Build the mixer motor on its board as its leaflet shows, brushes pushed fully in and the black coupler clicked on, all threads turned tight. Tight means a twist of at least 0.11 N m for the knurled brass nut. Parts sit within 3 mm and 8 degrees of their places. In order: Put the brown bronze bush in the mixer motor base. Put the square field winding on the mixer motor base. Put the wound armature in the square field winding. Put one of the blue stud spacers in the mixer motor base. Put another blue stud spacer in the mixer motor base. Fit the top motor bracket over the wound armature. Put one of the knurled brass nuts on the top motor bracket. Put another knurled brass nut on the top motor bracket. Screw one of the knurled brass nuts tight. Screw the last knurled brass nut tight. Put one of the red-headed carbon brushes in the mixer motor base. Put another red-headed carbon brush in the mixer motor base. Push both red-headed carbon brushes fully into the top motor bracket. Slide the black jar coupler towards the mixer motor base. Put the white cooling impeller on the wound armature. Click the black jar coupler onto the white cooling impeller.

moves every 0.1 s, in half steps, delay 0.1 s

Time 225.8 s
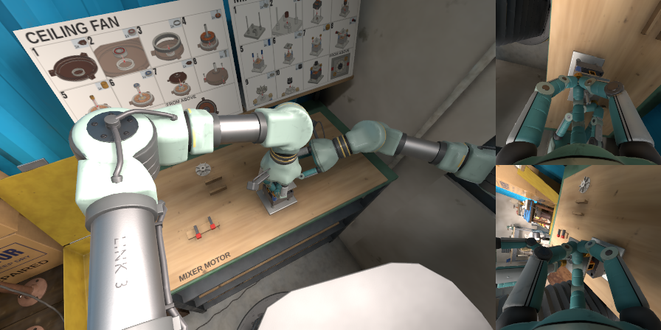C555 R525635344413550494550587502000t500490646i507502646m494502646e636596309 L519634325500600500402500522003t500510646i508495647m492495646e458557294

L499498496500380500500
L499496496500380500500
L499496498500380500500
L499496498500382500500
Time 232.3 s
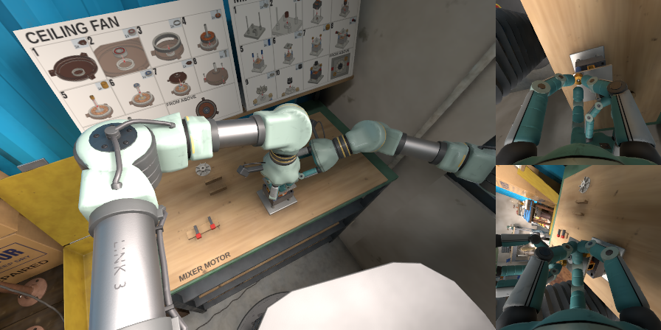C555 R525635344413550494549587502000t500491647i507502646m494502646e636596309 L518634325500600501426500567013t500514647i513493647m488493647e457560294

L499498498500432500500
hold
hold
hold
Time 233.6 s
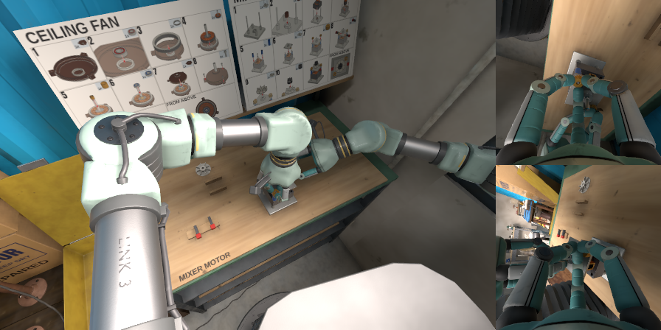C555 R525635344413550494550587503000t500491647i507502646m494502646e635596309 L519637325500600500404500528013t500514647i513493647m488493647e458559295

L499506498500586500500
L499500498500588500500t500498499m502501499
L499500496500588500500t500497499i497504498
L499500496500588500500
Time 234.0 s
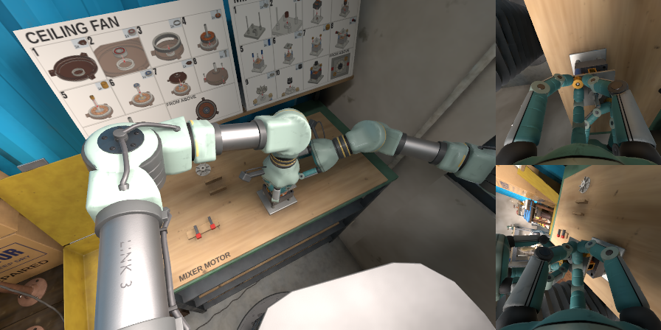C555 R525635344413550494549587502000t500491647i507502646m494502646e635596309 L519638325500600500431500573015t500515647i513490648m487494647e458563294

L499500496500586500500t500497499i497505498
L499500496500586500500i497506498m503499499
L499500498500582500500t500497499m504499499
L499500498498556501500i497507497
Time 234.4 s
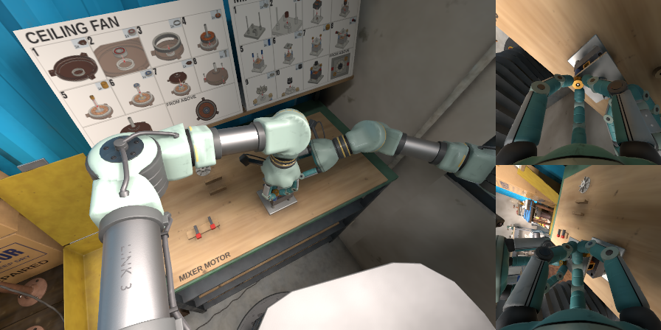C555 R525635344413550494549587502000t500491647i507502646m494502646e636596309 L519638325500600500480500598015t500515647i513490648m486494647e457568294

L499500498498528501500t500496499i496507497m505498499
L499500496500508500500
Lt500497498m506497498
Lt500497498i496508496
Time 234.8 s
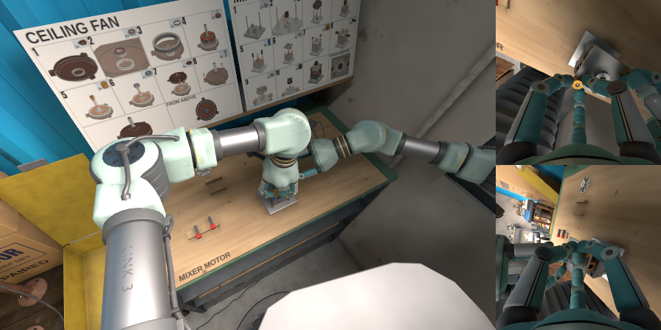C555 R525635344413550494549587502000t500491647i507502646m494502646e636596309 L519638325500600500505500600014t500514647i513491647m486494647e457569293

Li495508496m506498498
L499498498500492500500t500503499i502505497m499496499
L499496498499476498500t500504499i503504497m498496499
L499496498499454498500t500505499i503503497m497497499
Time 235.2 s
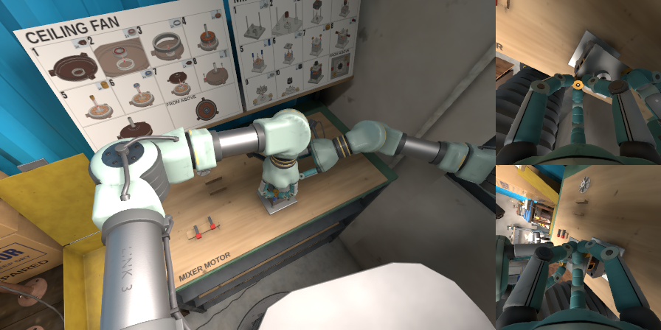C555 R525635344413550494549587502000t500491647i507502646m494502646e636596309 L519638325500600500504500600015t500515646i514492647m487491646e457569293

L497494499500430500500i502501498m496500500
L499496498500414500500t500502501i501499500
L499496498500406500500i501496502m497502501
L499498498500406500500i501495503
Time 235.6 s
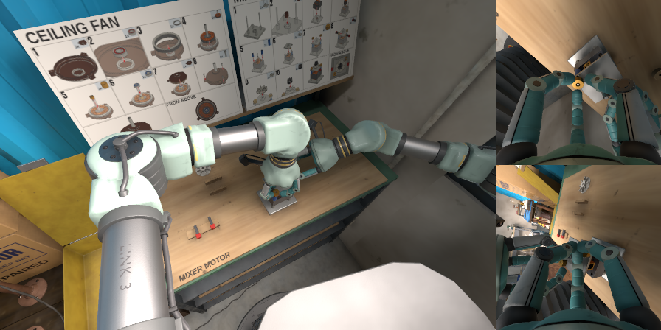C555 R525635344413550494549587502000t500491647i507502646m494502646e636596309 L519637325500600500465500594023t500520646i517495644m484489646e457566294

Rt500503498 L499496498500406500500
L499498496500404500500
L499496496500404500500
L499498498500424500500
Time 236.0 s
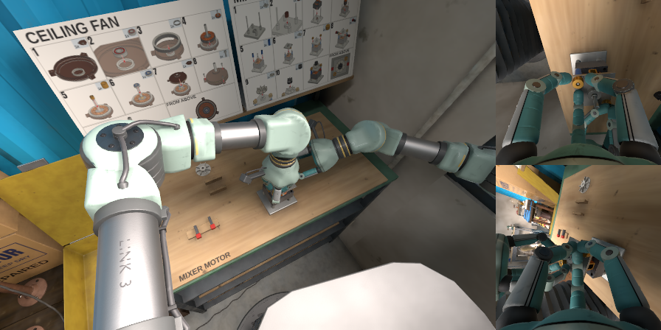C555 R525635344413550494549587502000t500491647i507502646m494502646e636596309 L519637325500600500417500556026t500521647i518490647m482490647e458561294

L499498498500456500500
hold
hold
hold
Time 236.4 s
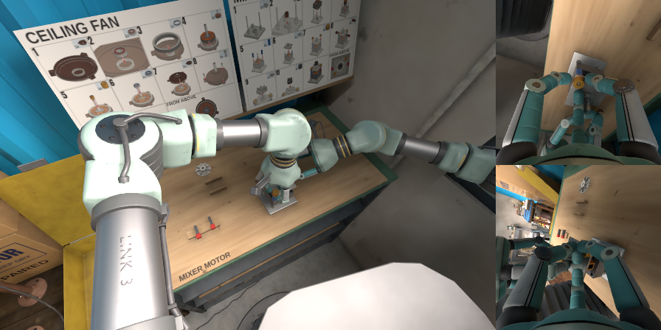C555 R525635344413550494549587502000t500490646i507502646m494502646e636596309 L519638325500600500403500524026t500521647i518490647m482490647e459558295

L497500499t500495500i495502500m505502500
L497502499
Lt500495500i495503500m505502500
L499502496t500495500i495503500m504503500
Lt500500499i499501499m504503500
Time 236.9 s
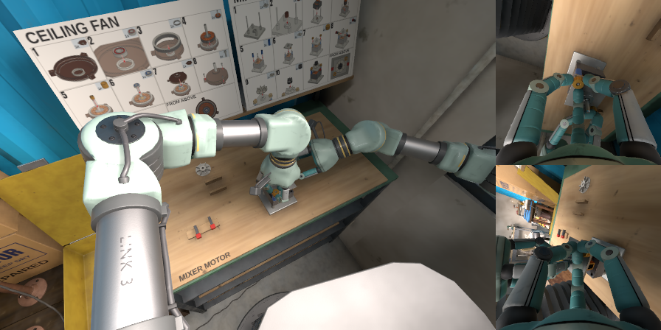C555 R525635344413550494549587502000t500490646i507502646m494502646e636596309 L519638325500600500403500524017t500516647i515491647m486492646e458559295

L499502496500502500500t500496498i494504497m504502498
L499502496500512500500t500489494i486508492m512506493
L499502496500524500500t500482491i479512486m518510487
L499502498500532500500t500482490i478513485m520511486
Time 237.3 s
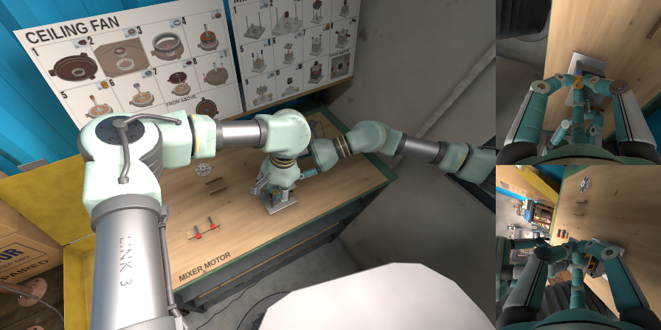C555 R525635344413550494549587502000t500490646i507502646m494502646e635596309 L519638325500600500404500528014t500516646i513492647m488493646e458559295

L499500498500536500500t500482491i480513487
L500500500500536500500i482514487
L499500498499536498500t500484492
L499500498499534498500t500486493i484515489m519508489
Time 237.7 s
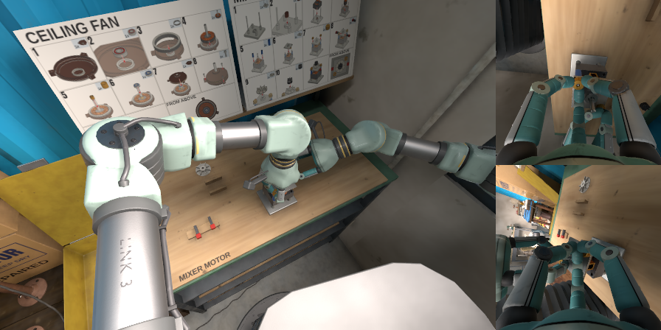C555 R525635344413550494550587502000t500490646i507502646m494502646e635596309 L519638325500600500412500548012t500514646i511491646m487494645e458560295

L499500498500534500500t500484492i483516487m522509487
L499500498500534500500i483517487
L499500498500534500500m522508487
L499500498499534498500
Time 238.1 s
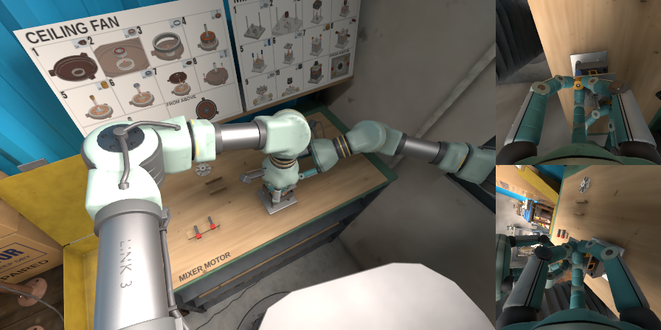C555 R525635344413550494549587502000t500490646i507502646m494502646e635596309 L519638325500600500425500566012t500514646i510490646m487495646e458562294

L499500498502536499500
L499500498502536499500i484519487m523507487
L501500497500534500500
L499500498500522500500i485521487
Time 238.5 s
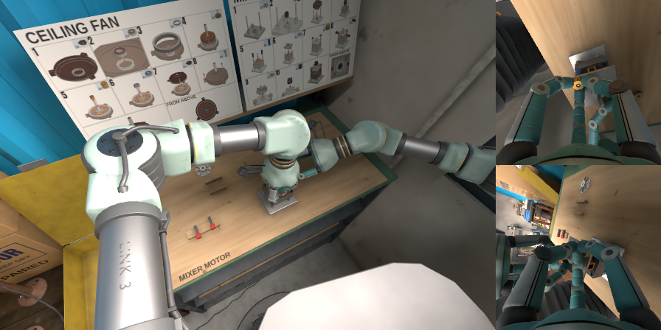C555 R525635344413550494550587502000t500490646i507502646m494502646e635596309 L519638325500600500441500581012t500514646i510489646m487495645e457564294

hold
L499500498i486523486m523506487
hold
L499500498500502500500
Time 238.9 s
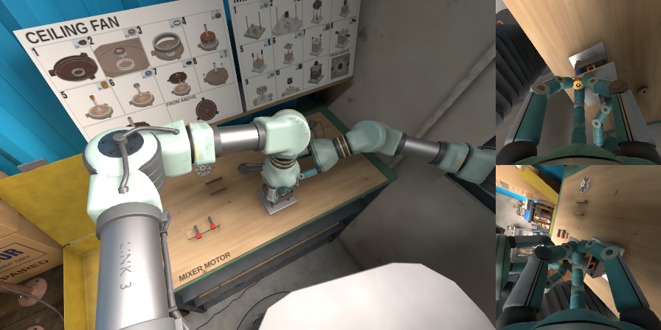C555 R525635344413550494549587502000t500490646i507502646m494502646e635596309 L519638325500600500446500584012t500514646i510489646m487495645e457565294

Lt499484492i486524486m523505487
hold
L499498498500492500500t500492496i491510493m512503494
L499496498500478500500t500501500i498497500m499501500
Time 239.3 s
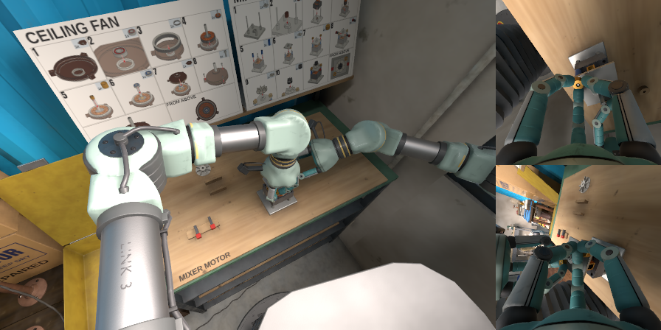C555 R525635344413550494549587502000t500490646i507502646m494502646e635596309 L519638325500600500446500584012t500514646i512492646m488493645e457565294

L499494498500454500500t500502500i499497500m498501500
L499494496499430498500t500503500i500497500m497500500
L499494496502414499500t500503500i501497499m497500500
L499496496502406499500
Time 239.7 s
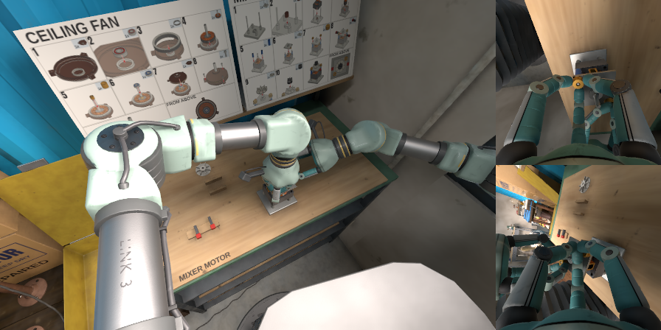C555 R525635344413550494549587502000t500490646i507502646m494502646e636596309 L519638325500600500422500562018t500517646i512488647m485493646e458562294

L499498498500422500500i503499500m498499500
L499498498500456500500t500501500i503501500m499498500
L499498498500484500500t500501500i503502500
Lt500501500m499498500
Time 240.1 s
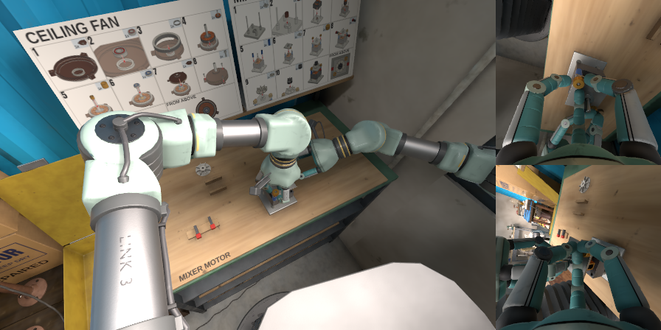C555 R525635344413550494549587502000t500490646i507502646m494502646e636596309 L519638325500600500403500524022t500519646i515488646m483492646e458558295

Li502501500
Lt500497500i498503500m503501500
L497500499t500496501m507503501
L497502499i497503500m503501500
Lt500495500i496503500m504502500
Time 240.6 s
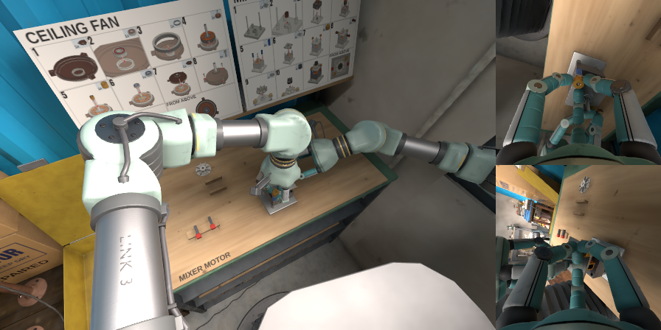C555 R525635344413550494549587502000t500490646i507502646m494502646e636596309 L519638325500600500403500524018t500517647i515491646m486492647e459558295

L499502496t500499499m504502500
Lt500493496i493504496m508505496
L499502496500502500500t500487493i486508491m515509491
L499502496500512500500t500482491i480512486m521512486
L499500496500524500500
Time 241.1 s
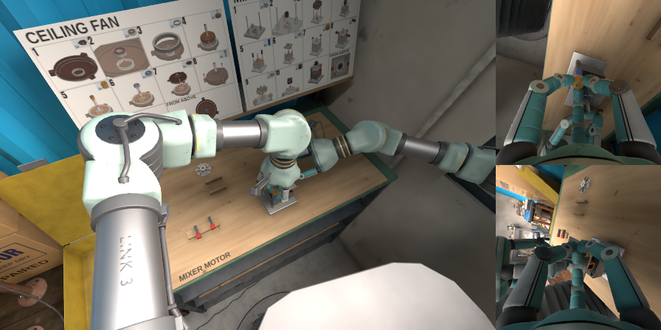C555 R525635344413550494549587502000t500490646i507502646m494502646e636596309 L519638325500600501403500525013t500515646i513492646m489494646e458558295

L499500496500532500500m520511487
L499500496500534500500
L499500496498534501500i482514488
L499500498498536501500
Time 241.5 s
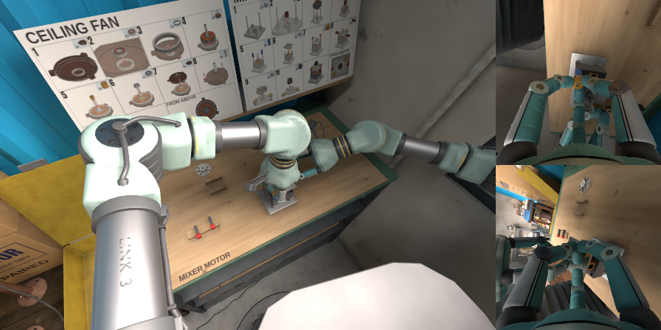C555 R525635344413550494549587502000t500490646i507502646m494502646e636596309 L519638325500600501410500543012t500514646i511490645m488495646e458560294

L499500498500536500500i484515488m522508487
L499500498499534498500
L499500496499534498500
L499500496500534500500t500485492i484516487m523506487
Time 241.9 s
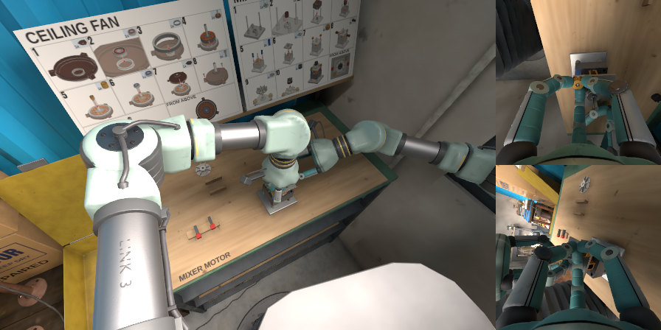C555 R525635344413550494549587502000t500490646i507502646m494502646e636596309 L519638325500600500421500562012t500514646i511490646m487496646e458562294

L499500496500536500500
L499500496500534500500i485518487m524505486
L499500496500534500500
L499500496500532500500i486519487m524504486
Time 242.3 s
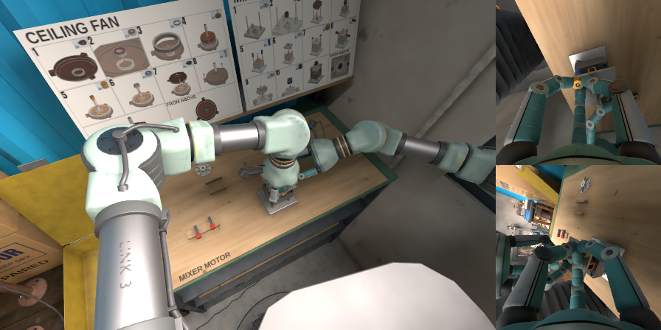C555 R525635344413550494549587502000t500490646i507502646m494502646e636596309 L519638325500600500436500577012t500514646i511489645m487496646e457563294

L499500496500524500500
Li486520487m524503486
hold
Li487521487m525503486
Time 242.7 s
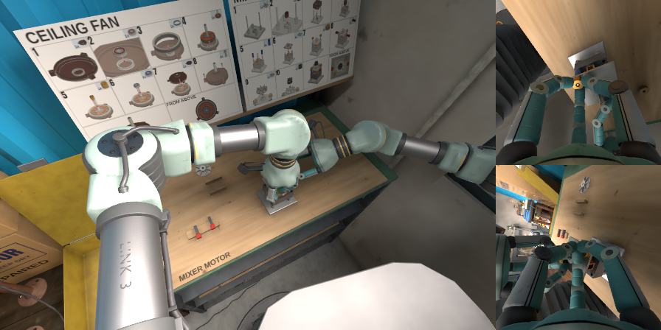C555 R525635344413549494549587502000t500490646i507502646m494502646e636596309 L519638325500600500447500585012t500514646i511490645m488496646e457564294

hold
Lt500492496i492509494m512503494
L499498496t500499500i499500500m500501500
L499496496t500502500i501499500m499500500
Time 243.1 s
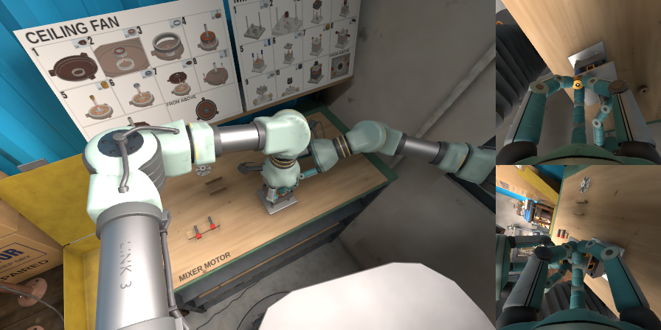C555 R525635344413549494549587502000t500490646i507502646m494502646e635596309 L519638325500600500447500585014t500514646i511489646m487495646e457564294

L499492496t500503500i502499500m498499500
L499492498t500503500i503499500m498498500
L499492498
Lt500501500i501500500m498498500
Lt500502500i502501500m498497500
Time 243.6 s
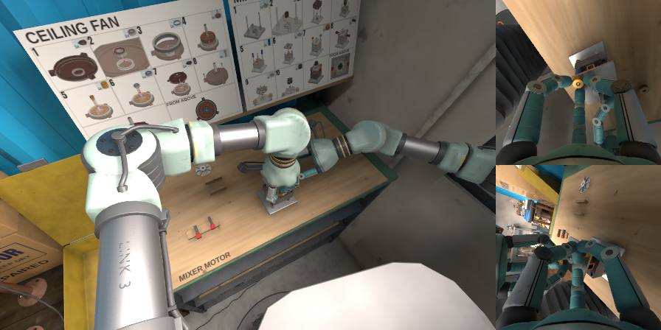C555 R525635344413550494549587502000t500490646i507502646m494502646e636596309 L519637325500600500447500585020t500518646i514488646m484494646e457564294

Li502502500
L499496498t500503500i503501500m498497500
R499488498t500499499i500502499m500502499 L499482498500502500500
R504474499501500497500t500491500i507507501m492507501 L497468497500506500500i502500500
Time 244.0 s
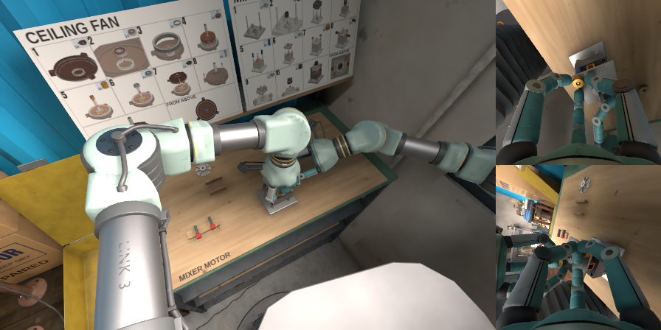C555 R525635344413550494549587502000t500490646i507502646m494502646e636596309 L519637325500600500447500585024t500520646i516489646m482491646e457564294

R523460504504502488500t500486500i512509501m487509501 L492454495503518503500
R543454512507502478500 L484456491506528504500
R560458535509504469500 L466476483508536505500
R566468556511504462500 L446502476508540505500
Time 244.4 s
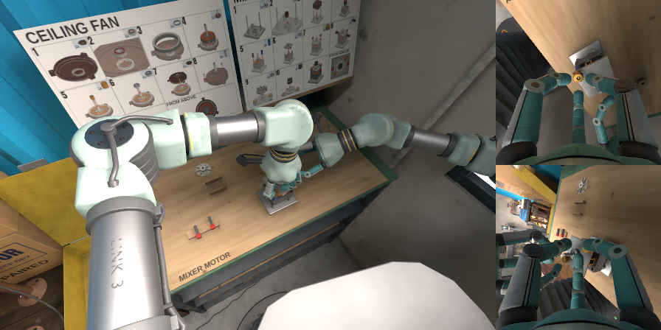C555 R530630345417555495555583503024t500478646i516509646m483510646e639589311 L518630325499600502456498590027t500521646i518489646m481490646e456559294

R568476573512504459500i502501500 L431522471507542506500e438540466
R568478579512504459500t500501500 L425530471507542506500e434542461
R569478581512506459500 L423532471507540506500e437540458
R571480580512506459500 L424534469505540509500e438536455
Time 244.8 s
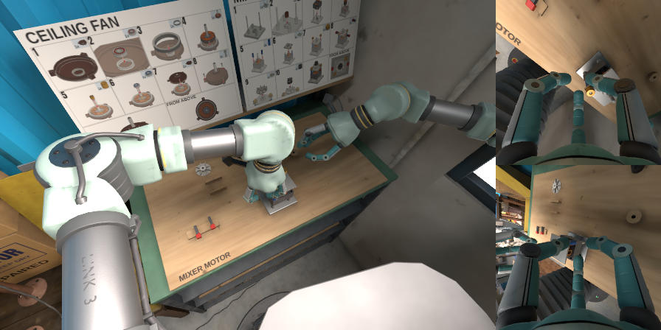C555 R543626358433574502574567507030t500476646i520511647m481511647e640575314 L506633321497600507481492598027t500521646i518489646m481490646e445563288

R571474580512506459500 L426528468505540509500e440538450
R570478578512504459500 L426530468506542511500e442536447
R568480579512504459500 L426532468506542511500
R568482577512504459500 L424534469506540511500
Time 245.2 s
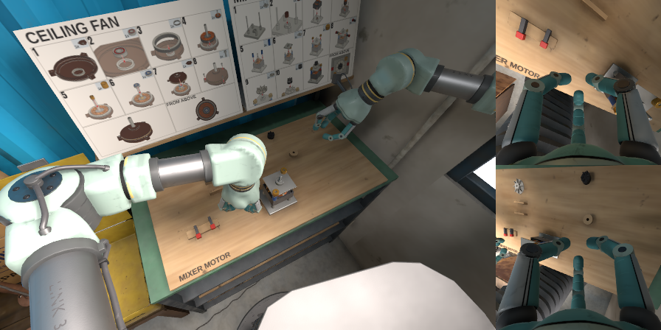C555 R557623374455589511589545509030t500477646i520511647m481511647e635564318 L492639316494599513508488599027t500521646i518489646m481490646e433570278

R561482571512506463500 L427532470504540511500
R552482559509504469500 L429532471504540511500
R539486541507504478500 L444536476504540511500
R526490524505502485500 L461538481504538511500
